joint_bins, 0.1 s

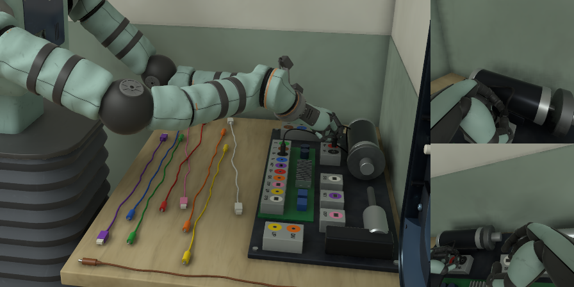R joints 66 19 -55 59 69 -46 98, 635 61 1004, 0 81 -59, 94 -21 -28, 11, tips 14 23 91, 15 56 91, 5 37 62. L joints 39 14 -7 59 18 -44 90, 691 212 909, 51 -55 -66, -71 -71 4, 2, tips 12 -28 90, 15 -48 93, 5 -38 53. Torso joints 332. Base. Camera 609 -1151 1484, -14 91 -40, 99 16 1

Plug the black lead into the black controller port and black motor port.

128 128 128 128 128 128 128 35 128 128 128 128 128 128 128 128 128 128 128 128 127 127 129 128 0 128 128 128 128 128 128 128 128 128 128 128 128 128
